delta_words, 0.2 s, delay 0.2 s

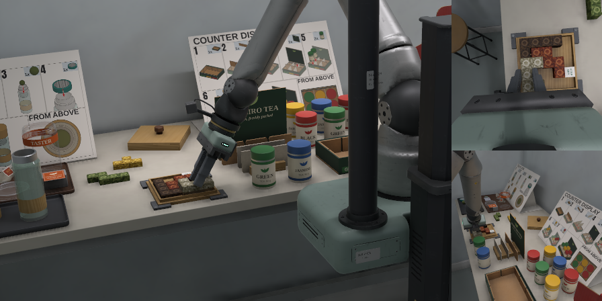R -104 647 1580, -49 86 -15, -29 0 96, 23. Camera 692, -2 35 94, 100 6 0

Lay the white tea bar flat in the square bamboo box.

R down 9 tipaway 0 close 10
